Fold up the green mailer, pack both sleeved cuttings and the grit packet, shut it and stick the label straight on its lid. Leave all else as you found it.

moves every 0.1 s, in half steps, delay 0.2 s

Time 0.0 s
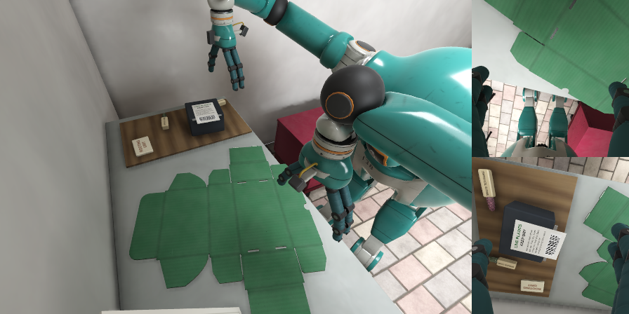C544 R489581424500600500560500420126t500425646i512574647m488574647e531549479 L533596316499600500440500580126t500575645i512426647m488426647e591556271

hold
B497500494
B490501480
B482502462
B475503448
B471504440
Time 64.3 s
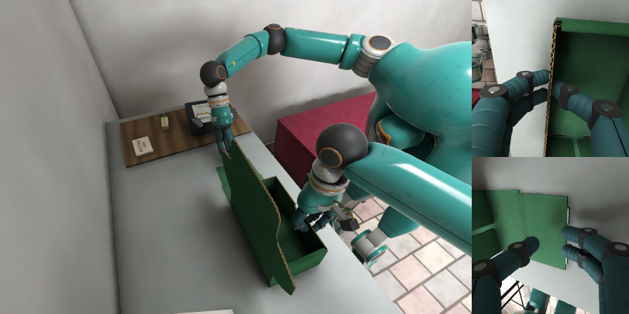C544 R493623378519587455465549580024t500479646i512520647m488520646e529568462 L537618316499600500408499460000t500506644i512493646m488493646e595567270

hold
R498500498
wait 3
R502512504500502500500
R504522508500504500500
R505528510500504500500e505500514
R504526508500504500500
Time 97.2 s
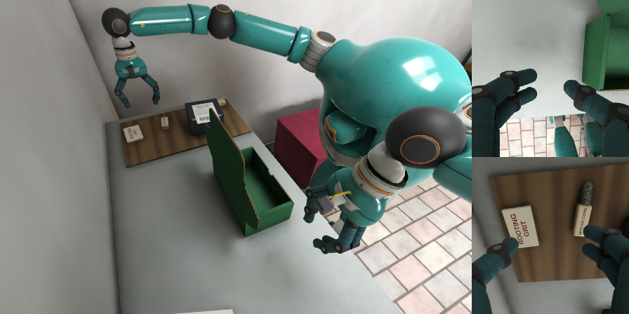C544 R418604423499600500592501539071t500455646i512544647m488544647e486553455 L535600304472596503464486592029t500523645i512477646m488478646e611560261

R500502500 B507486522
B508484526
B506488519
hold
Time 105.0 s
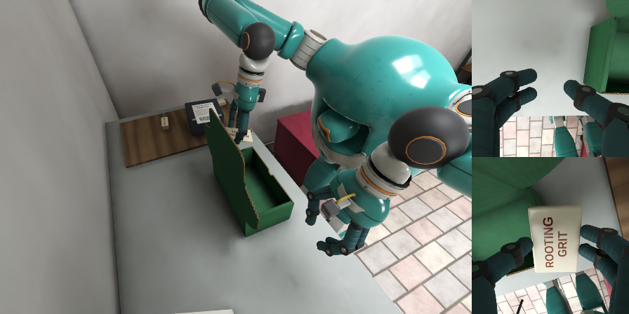C544 R499600373480598495485502599050t500472645i512540647m488539647e482538446 L536600303472596502458486590029t500523645i512477646m488478646e615560265

R521562438500476504500
R509586475
R502592496
R500584502498500500500
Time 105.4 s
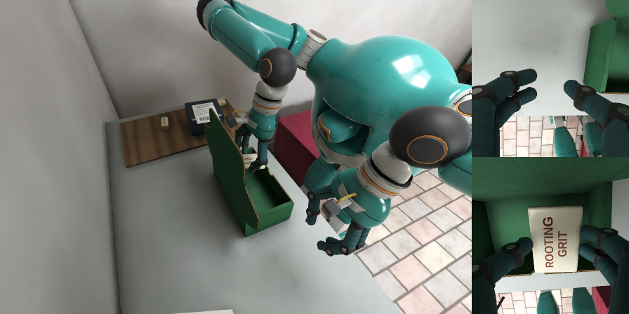C544 R505608354478597491461500592050t500472645i512540647m488539647e483541425 L536600303472596502458486590029t500523645i512477646m488478646e615560265

R500564500e495532487
R500546500t500507498i500495499m500495499e497518494
R502524500t500503500i500498500m500498500
Rt500499500i500501500m500501500
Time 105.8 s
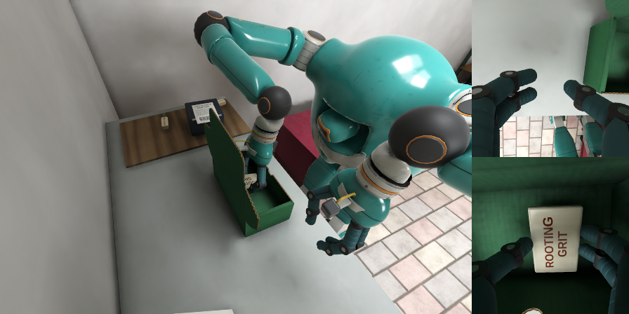C544 R505625353478597491461500592050t500472645i512540647m488539647e481551421 L536600303472596502458486590029t500523645i512477646m488478646e615560265

R500500500t500498500i500503500m500502500
Rt500496500i500505500m500503500
Rt500495500i500505500m500505500
Rt500489500i500503500m500506500
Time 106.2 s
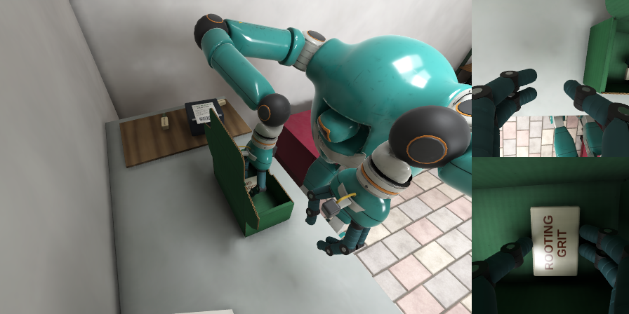C544 R506628353478597490460500592051t500472645i512540647m488540647e481552421 L536600303472596502458486590029t500523645i512477646m488478646e615560265

Ri500499500m500506500
Ri500496500m500505500
hold
R500498500
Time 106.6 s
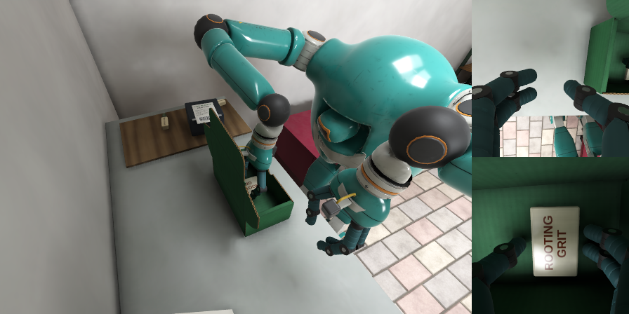C544 R506628353478597490461500592065t500462645i512544647m488545647e481552421 L536600303472596502458486590029t500523645i512477646m488478646e615560265

R500486500
R500468500m500498500
R500442500m500495500
R500420500m500493500
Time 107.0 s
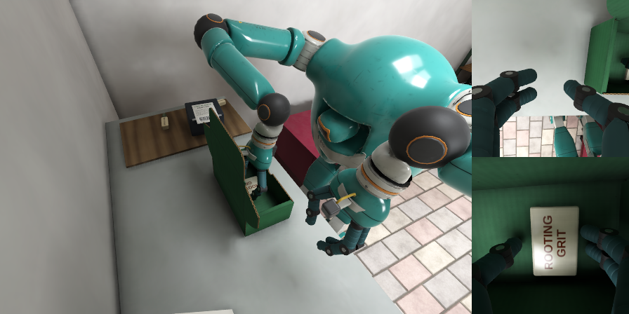C544 R506627353478597490461500592067t500460645i512541647m488548647e481551421 L536600303472596502458486590029t500523645i512477646m488478646e615560265

R498408500m500494500
R497412506500502500500t500503500i500497500m500497500
R488440539500520500500t500511500i500488500m500491500e506462541
R476470576500542498500t500511500i500488500m500488500e497474568
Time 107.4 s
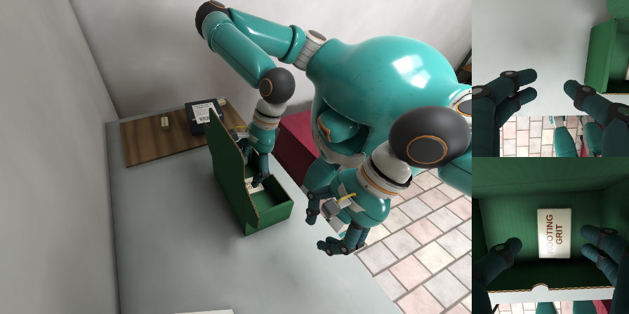C544 R506612353478597490460500592065t500460645i512540647m488542647e483544424 L536600303472596502458486590029t500523645i512477646m488478646e615560265

R467488597500552498500t500505500i500495500m500488500e493486584
R465490601500554498500t500504500i500496500m500495500e497490588
R465490601500554498500t500501500i500499500m500499500e500496591
R465490599500554498500t500505499i500495499m500499499e504500595
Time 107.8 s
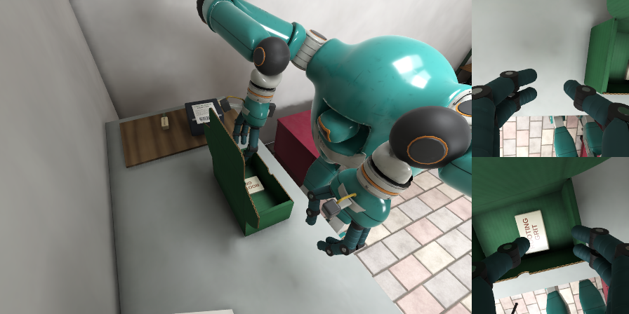C544 R501603367477597495485501599045t500469645i512530647m488532647e483538437 L536600303472596502458486590029t500523645i512477646m488478646e615560265

R459492596500556498500t500501500i500499500m500498500e510502592
R450494593502556498500t500504499i500497499m500496499e514504590
R436496588502554498500t500499500i500500501m500498500
R423498580500552498500
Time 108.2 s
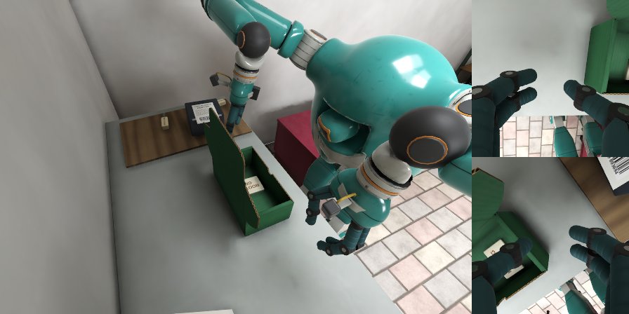C544 R495601386478597503520502598041t500471645i512528646m488530646e484537458 L536600303472596502458486590029t500523645i512477646m488478646e615560265

R410502571500550498500t500498501
R403506564500548498500
R399508560500548500500i500500499
R397506557500546500500
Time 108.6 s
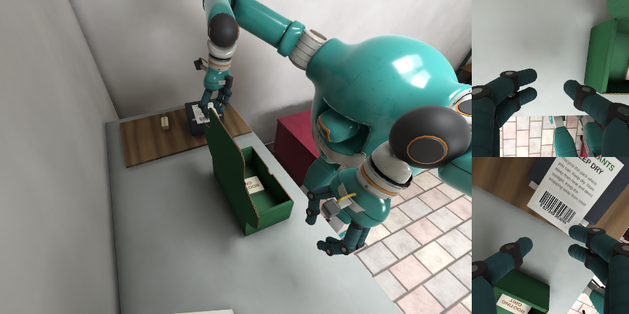C544 R478600406483598511561501579039t500471645i512528647m488528646e487541475 L536600303472596502458486590029t500523645i512477646m488478646e615560265

R397506557502546500500e503506510
R399508558502546500500
R397506555500546500500
R402506554500544500500
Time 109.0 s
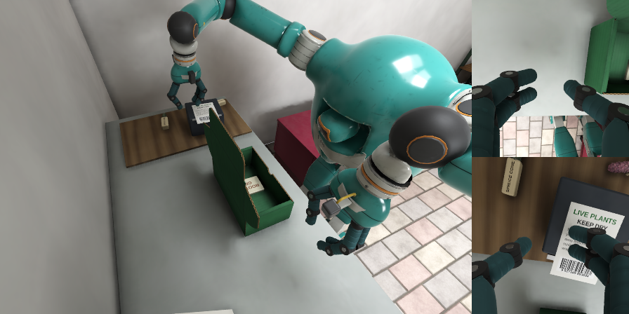C544 R456602419490598516585500553040t500471646i512528646m488528646e488545480 L536600303472596502458486590029t500523645i512477646m488478646e615560265

R436504535500528502500
hold
hold
hold
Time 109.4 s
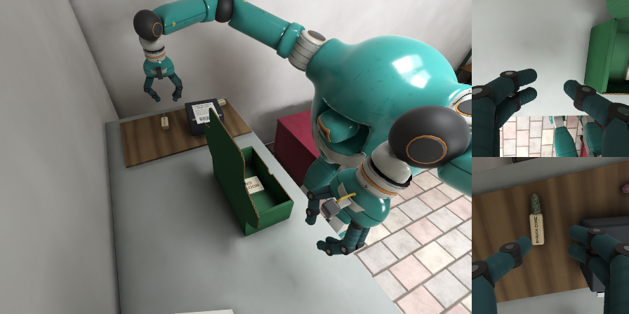C544 R437603430496598518597499526040t500471646i512528646m488528646e487547478 L536600303472596502458486590029t500523645i512477646m488478646e615560265

R478536496500496500500
R460572496
R468590497500496500500
R486586499e487524489
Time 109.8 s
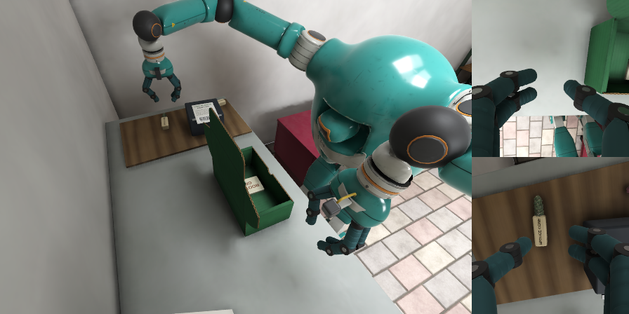C544 R436603430495598518597500526040t500471646i512528646m488528646e486548477 L536600303472596502458486590029t500523645i512477646m488478646e615560265

R498570500e491516491
R500550500
R500526498
R500508500
